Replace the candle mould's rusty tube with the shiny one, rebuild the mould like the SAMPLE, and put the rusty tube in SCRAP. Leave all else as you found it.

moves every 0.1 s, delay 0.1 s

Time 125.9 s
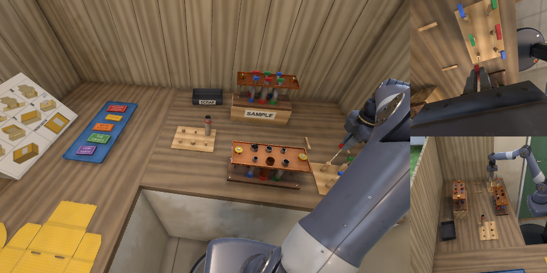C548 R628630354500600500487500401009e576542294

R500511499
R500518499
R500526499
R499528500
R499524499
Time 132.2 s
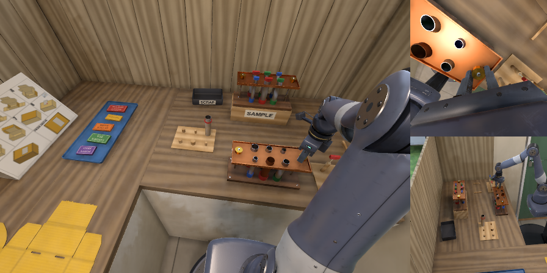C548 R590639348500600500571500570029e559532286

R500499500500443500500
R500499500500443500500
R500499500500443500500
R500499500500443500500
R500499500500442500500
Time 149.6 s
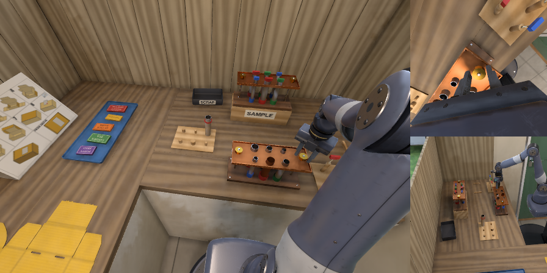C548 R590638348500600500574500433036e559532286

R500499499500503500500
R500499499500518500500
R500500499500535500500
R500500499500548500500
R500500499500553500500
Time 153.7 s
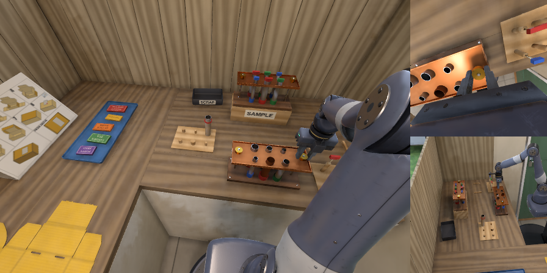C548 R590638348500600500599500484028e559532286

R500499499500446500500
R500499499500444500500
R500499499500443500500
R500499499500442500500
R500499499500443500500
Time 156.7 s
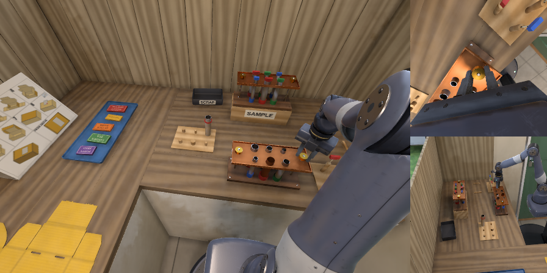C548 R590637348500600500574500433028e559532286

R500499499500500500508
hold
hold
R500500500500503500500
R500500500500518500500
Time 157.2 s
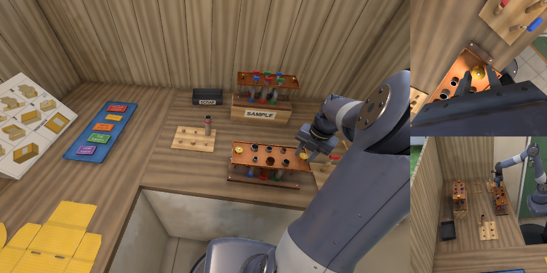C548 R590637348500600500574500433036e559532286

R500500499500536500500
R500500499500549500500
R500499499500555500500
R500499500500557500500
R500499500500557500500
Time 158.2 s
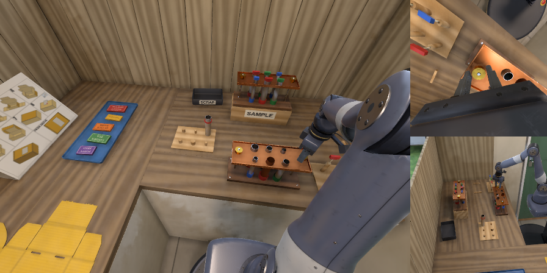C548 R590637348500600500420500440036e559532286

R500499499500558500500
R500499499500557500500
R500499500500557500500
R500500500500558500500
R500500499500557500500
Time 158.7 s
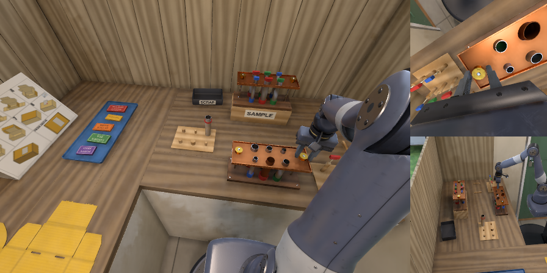C548 R590637348500600500409500542036e559532286

R500500499501550500500
R500499499501541500500
R500499499500525500500
hold
R500500500
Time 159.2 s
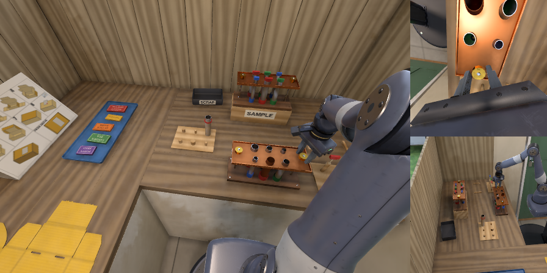C548 R590637348500600500469500595036e559532286

hold
hold
hold
R500499499500500500484
hold
hold
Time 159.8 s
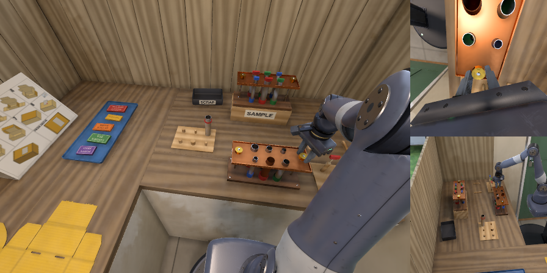C548 R590637348500600500469500595031e559532286

R500500500
R500500500500490500500
R500500500500473500500
R500499500500458500500
R500499500500449500500
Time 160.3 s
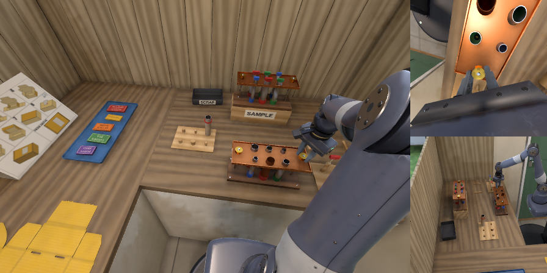C548 R590637348500600500445500584028e559532286

R500499500500446500500
R500499500500443500500
R500499500500444500500
R500499500500443500500
R500498500500443500500
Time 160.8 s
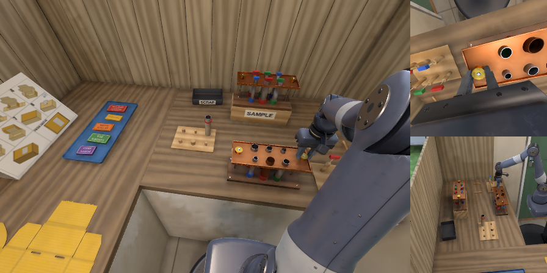C548 R590637348500600500400500496028e559532286

R500498500500444500500
R500498500500443500500
R500498500500443500500
R500498500500444500500
R500498500500443500500
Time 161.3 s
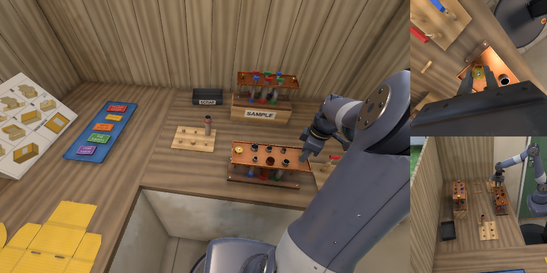C548 R590637348500600500444500417028e558532285

R500497500500447500500
R500498499500454500500
R500499499500468500500
R500500499500485500500
hold
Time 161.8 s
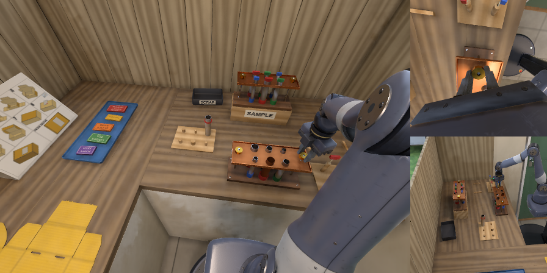C548 R590637348500600500528500404028e558532285

hold
hold
R500488499
R500477500500501500500
R500473503500504500500
R500475508500508500500
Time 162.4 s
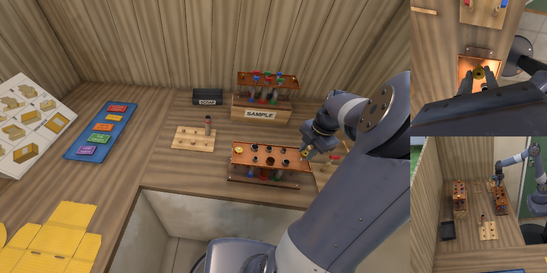C548 R590632348500600500530500405028e557531283

R500480521500517500500
R499486535500527500500
R498494543500539500500
R498498544500548500500
R499499545500553500500
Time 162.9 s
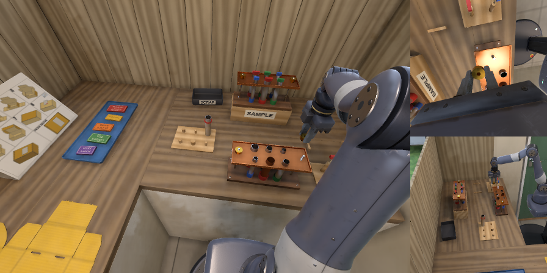C548 R590623362500600500490500401028e558534290

R499501544501553500500
R498505543501553500500
R498510540501552500500
R499523533501550500500
R500535523501548500500
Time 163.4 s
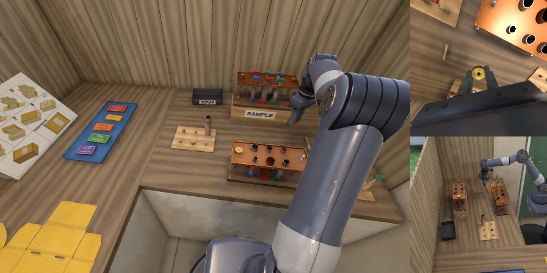C548 R589625386500600500411500453028e562546309

R500543511501547500500
R500547502500548500500
R500551499500549500500
R500549499501548500500
R500544499501543500500
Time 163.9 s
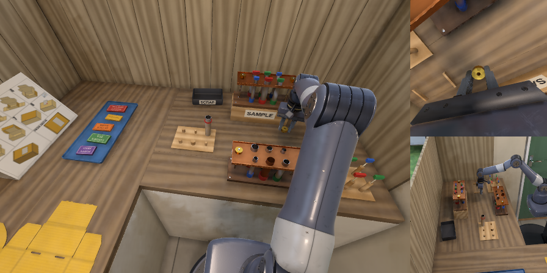C548 R589646393500600499406500533028e564557319

R500539498500538500500
R500529499500529500500
R500521499501520500500
R500516498501511500500
R500511498
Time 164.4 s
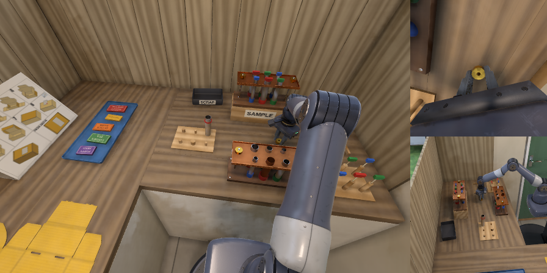C548 R588668393500600500451500587028e566565325

R500505499
hold
hold
R500502500500499500515
R500502500500499500511
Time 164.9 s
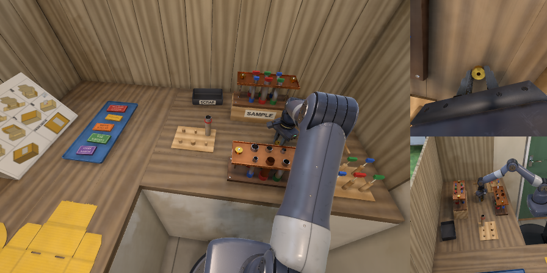C548 R589671392500600500454500589028e567566325

hold
hold
R500492499
R500480499
R500466499
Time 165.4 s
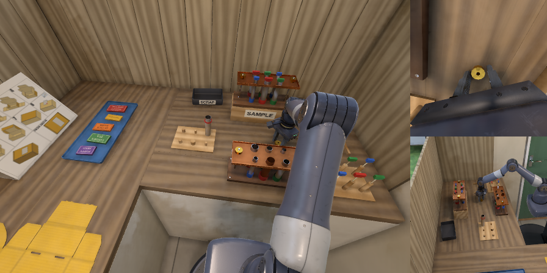C548 R588670392500600500453500588039e566566325

R500454499
R500448499500502500500
R500445499500506500500
R498446497500512500500
R493449494499517500500
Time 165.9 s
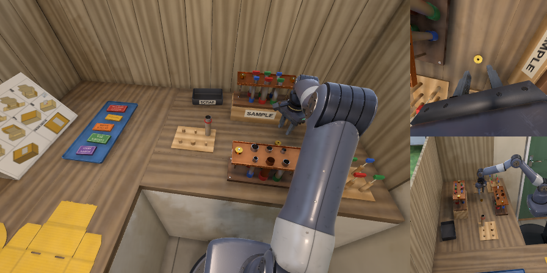C548 R588644392500600501458499591039e564555318

R483453489500522500500
R472465482500524500500
R463476476500528500500
R458489473500533500500
R455496471500536501500
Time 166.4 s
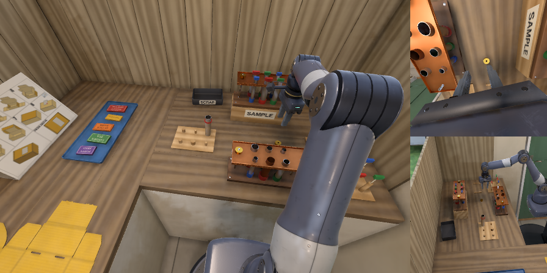C548 R575625384501600501503499600039e556543307

R454499470500538501500
R455499470500539500500
R454499470499539500500
R455500471500537501500
R455502471500536501500
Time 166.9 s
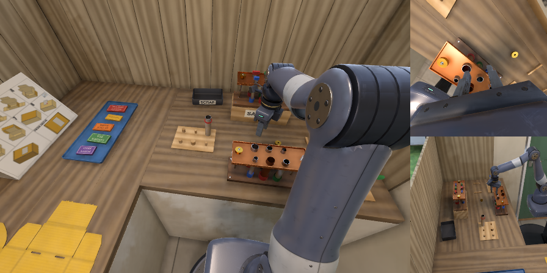C548 R550625368501600500567499574039e546533292

R458507472500530500500
R463514476500521500500
R474520483500514501500
R487522491500509501500
R496521496499505501500
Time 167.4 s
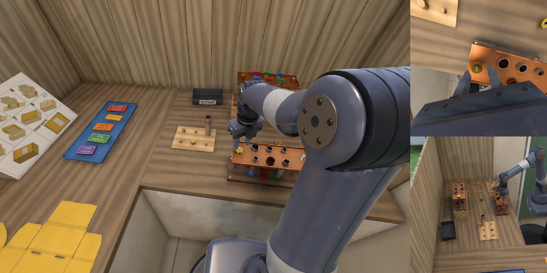C548 R532631357501600501591499540039e539529284

R499517499
R501511500500501500500
R501505499
hold
hold
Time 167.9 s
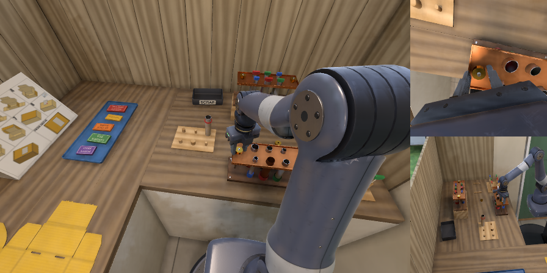C548 R531639356500600500593500536039e538531288

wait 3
R502499500
hold
R501500499
hold
hold
R501499500500500500481
hold
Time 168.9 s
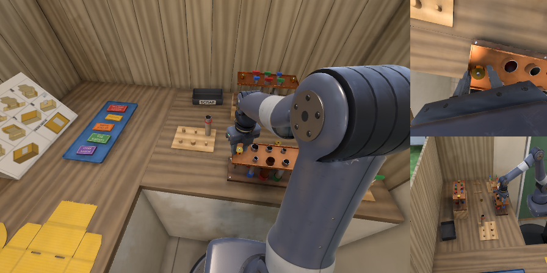C548 R531639356500600500593500536039e539531287

hold
R501500499
R501500499501497500500
R501500499500482500500
R501500499500464500500
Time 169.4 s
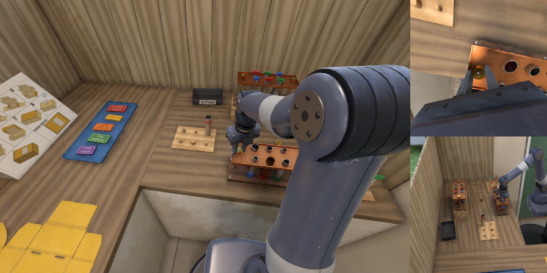C548 R531638356500600500593500537029e539531287

R501500499500451500500
R501500499500446500500
R501500499500444500500
R501500499500444500500
R501500499500443500500
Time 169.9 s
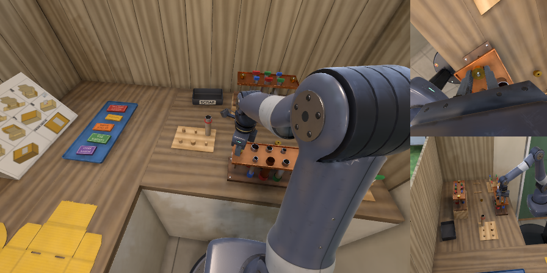C548 R531638356500600500531500595029e539531287

R501500499500442500500
R501500499500444500500
R501500499500443500500
R501500499500443500500
R501500499500443500500
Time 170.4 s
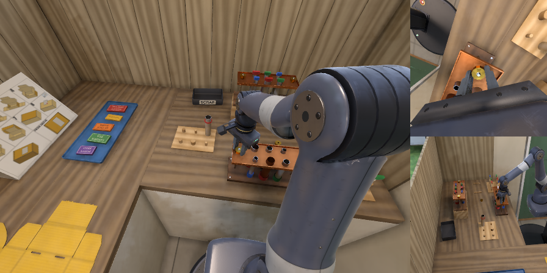C548 R531638356500600500432500573029e539531287

R501500499500443500500
R501500499500442500500
R501500499500443500500
R501500499500443500500
R501500499500442500500
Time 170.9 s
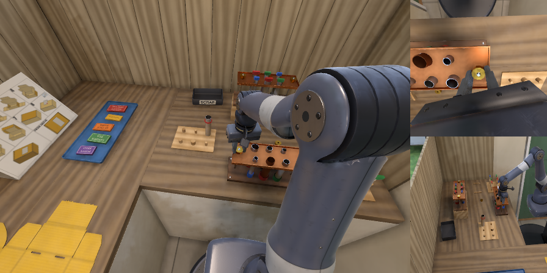C548 R531638356500600500403500476029e539531287

R501500499500442500500
R501500499500443500500
R501500499500443500500
R501500499500442500500
R501500499500442500500
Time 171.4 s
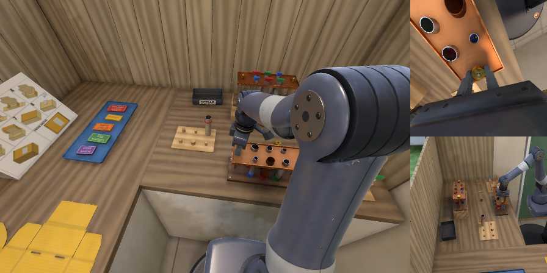C548 R531638356500600500475500403029e539531287

R501500499500442500500
R501500499500443500500
R501500499500443500500
R501500500500443500500
R501500500500450500500
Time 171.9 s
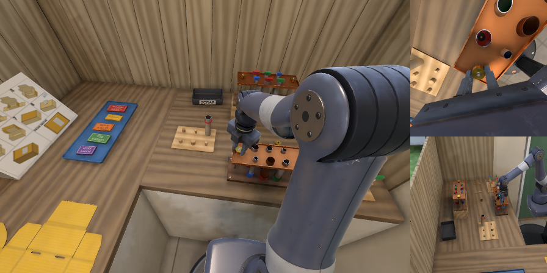C548 R531638356500600500573500432029e539531287

R501500500500460500500
R501500500500477500500
R501500500500491500500
hold
hold
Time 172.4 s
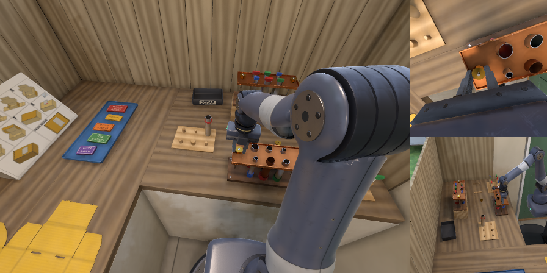C548 R531638356500600500599500485029e539531287

R500500500500500500514
R500500500500500500507
hold
R501499499
R501499499500504500500
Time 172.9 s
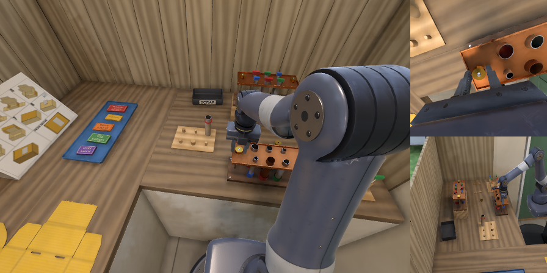C548 R531638356500600500599500485036e539531288

R501499499500519500500
R500500499500537500500
R500500499500549500500
R501500499500555500500
R501499499500557500500
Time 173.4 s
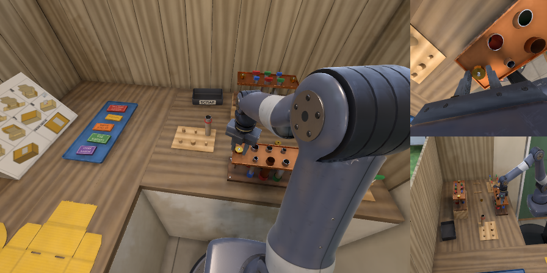C548 R531638356500600500586500449036e539531287

R501499500500559500500
R500499500500558500500
R500500499500559499500
R500500499500559499500
R501500499500559500500
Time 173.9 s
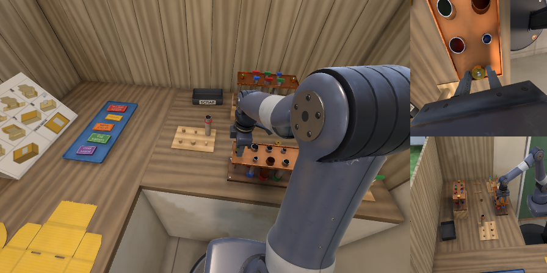C548 R531638356500600500486500401036e538531287

R501499500501559500500
R501499499500560500500
R500499499500559500500
R501500500500559500500
R501500500500558500500
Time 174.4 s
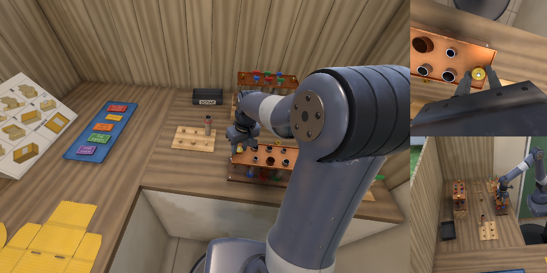C548 R531638356500600500409500459036e539531287

R501500499500559500500
R500499499501558500500
R500499499501559500500
R500499499500559500500
R501500499500558500500
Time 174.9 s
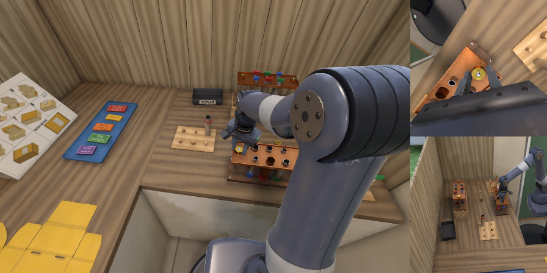C548 R531638356500600500429500570036e539531287

R501500500500558500500
R501499499501558500500
R500499499501559500500
R500499499500558500500
R500500500500551500500
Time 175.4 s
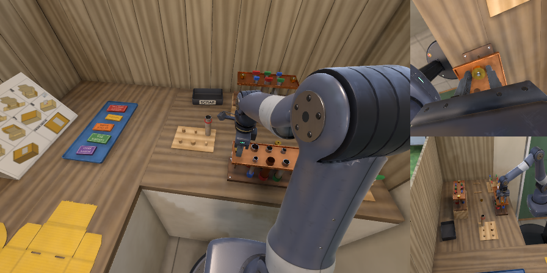C548 R531638356500600500519500598036e539531287

R501500500500541500500
R501500499500524500500
R501499499500509500500
hold
hold
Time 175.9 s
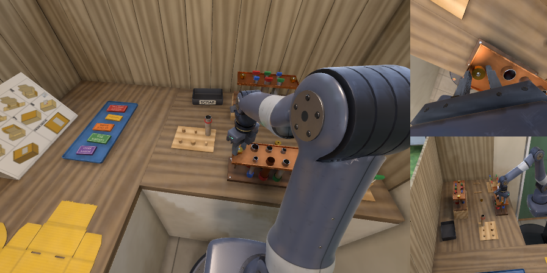C548 R531638356500600500579500561036e539531287

R500500499501499500485
hold
R501499499500500500500
hold
R500499499500497500500
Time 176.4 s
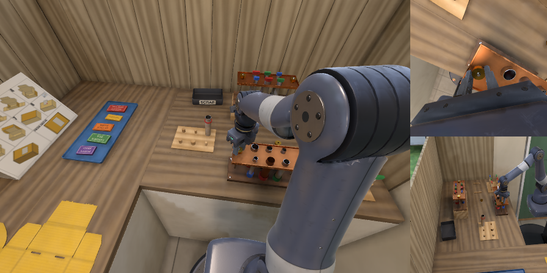C548 R531638356500600501579499562029e538531287

R500499499500481500500
R500499499500464500500
R500499499499451500500
R500499499499444500500
R500499499500442500500
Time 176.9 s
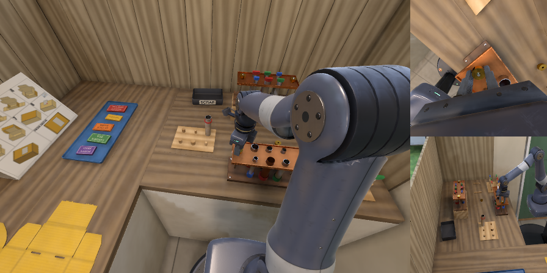C548 R531638356500600500542499591028e538531287

R500499499500441500500
R500499499499441500500
R501499499499442500500
R500499499499442500500
R500499499499441500500
